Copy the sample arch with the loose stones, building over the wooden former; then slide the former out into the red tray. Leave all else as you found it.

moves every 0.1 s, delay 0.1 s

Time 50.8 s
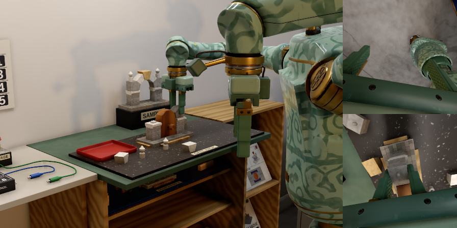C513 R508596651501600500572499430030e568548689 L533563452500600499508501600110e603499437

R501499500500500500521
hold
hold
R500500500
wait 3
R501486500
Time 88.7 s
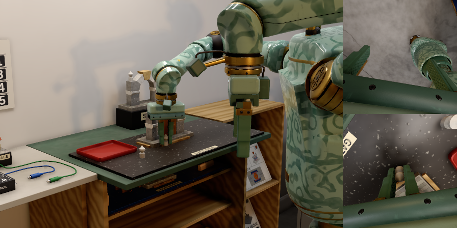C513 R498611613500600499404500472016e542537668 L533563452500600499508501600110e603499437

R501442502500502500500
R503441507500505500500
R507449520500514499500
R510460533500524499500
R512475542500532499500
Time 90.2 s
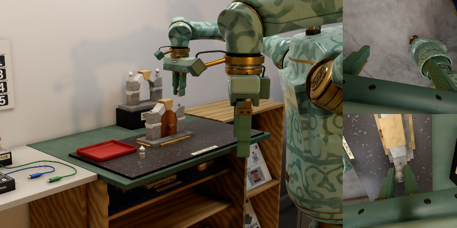C513 R509582652500600500426500568016e572529689 L533563452500600499508501600110e603499436

hold
R501500500
hold
hold
R500501499
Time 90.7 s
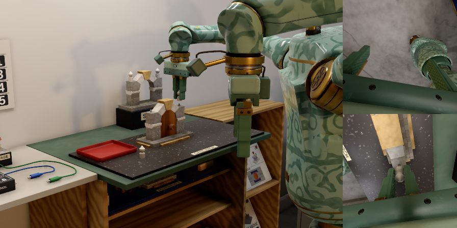C513 R509584653500600500428500569016e572530689 L533563452500600499508501600110e603499437

R500503499
R500505499
R500505500499500500500
R500504500
R501504500
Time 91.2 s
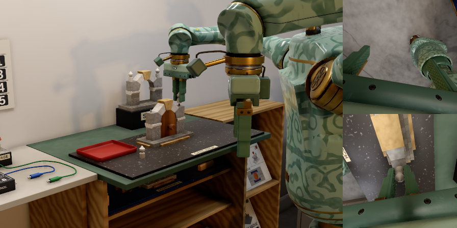C513 R509586652500600500428500569016e572531689 L533563452500600499508501600110e603499437

R501505499
R501505500
R500504500
R500503500
hold
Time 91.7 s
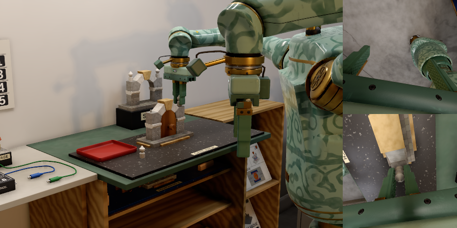C513 R509589652500600499428501569016e572532689 L533563452500600499508501600110e603499436

hold
hold
hold
R501500500500500500521
hold
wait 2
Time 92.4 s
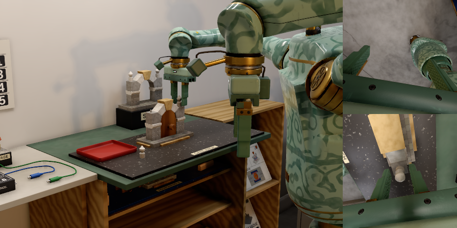C513 R509589652500600499428501569035e572532689 L533563452500600499508501600110e603499437

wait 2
R500487499
R498473495e497485495
R493466483
R486469470
R479483457
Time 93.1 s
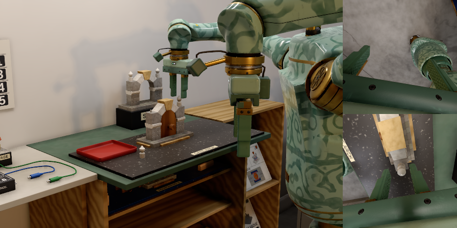C513 R508580650500600499428500569037e570528687 L533563452500600499508501600110e603499437

R476496449
R475504446
R474506445
R474507445
R474508446
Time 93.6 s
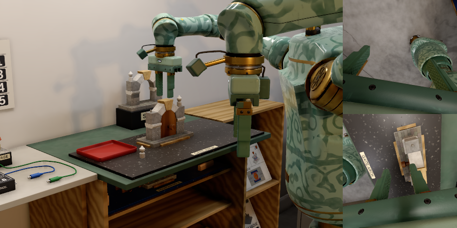C513 R496577624501600500428501569037e550523672 L533563452500600499508501600110e603499437

R475509447
R476511449
R480520457
R485530467
R490536481
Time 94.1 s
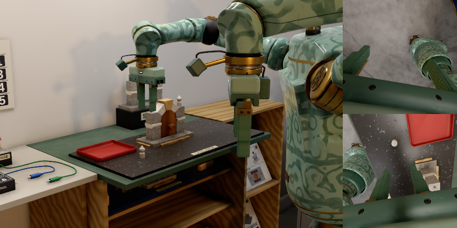C513 R483583598501600500428501569037e533525650 L533563452500600499508501600110e603499437

R495536492
R498532498
R500525500
R500514500
hold
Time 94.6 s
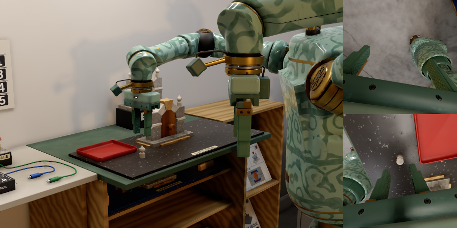C513 R480599593501600500428500569037e529535645 L533563452500600499508501600110e603499437

hold
hold
R501509500
R501518500
R501522500
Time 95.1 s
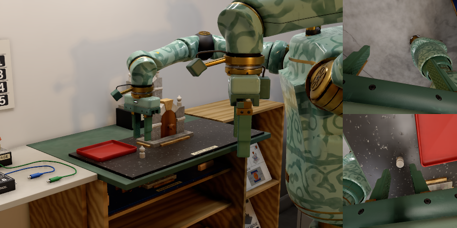C513 R481604593500600500428500569037e529537645 L533563452500600499508501600110e603499437

R500520500
R500518500
R500515501
R501512501
R501509500
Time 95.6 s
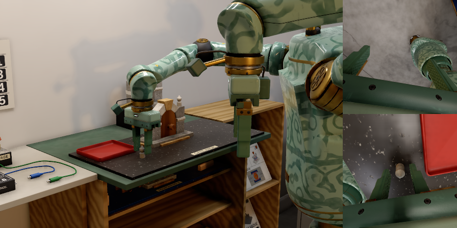C513 R480614593500600500428500569037e528543645 L533563452500600499508501600110e603499437

R501505500
hold
hold
hold
R500499500500500500472
hold
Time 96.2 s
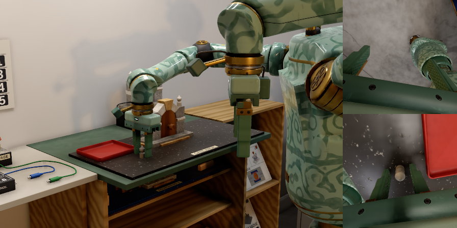C513 R481616593500600500428500569037e528544645 L533563452500600499508501600110e603499437

hold
hold
hold
R501500500500500500493
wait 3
R501489503
R502477507
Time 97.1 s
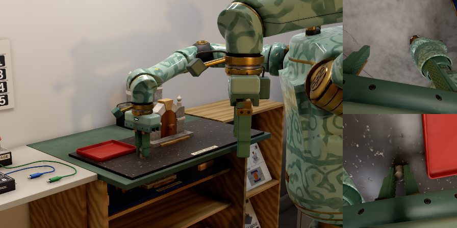C513 R481616593500600500428500569016e528544645 L533563452500600499508501600110e603499437

R503465515
R505460524
R506458534
R508459540
R508460542
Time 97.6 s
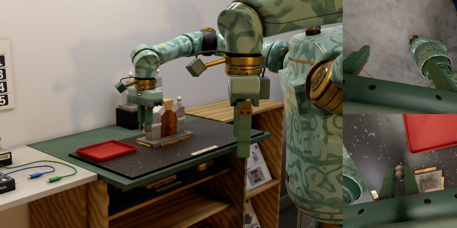C513 R483597604500600499428500569017e533534654 L533563452500600499508501600110e603499437

R508463540
R507467536
R506473533
R505484529501500500500
R505497525
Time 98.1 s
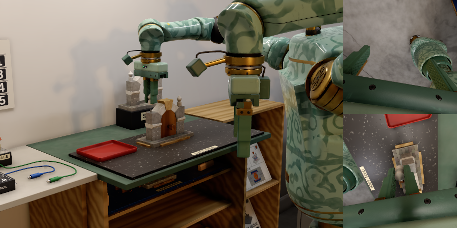C513 R486581622500600499428500569017e543524666 L533563452500600499508501600110e603499437

R503508516
R501512507
R501509502
hold
hold
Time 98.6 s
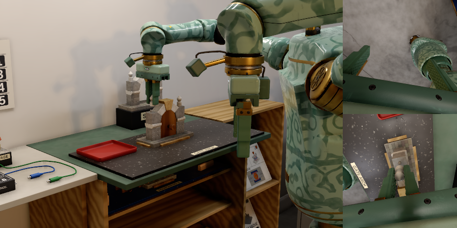C513 R487584629500600500428500569017e547526670 L533563452500600499508501600110e603499437

hold
R500500499
R499501499
R498503499500500499500
R498504499
R498505499
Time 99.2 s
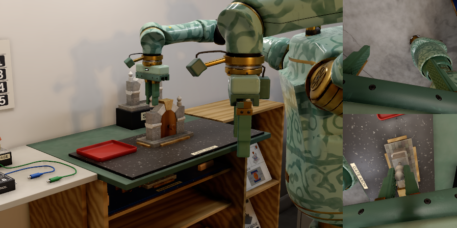C513 R487584629500600500428500569017e546526670 L533563452500600499508501600110e603499437

R499505499
R500505499
R500505499
R500505500
R500505500
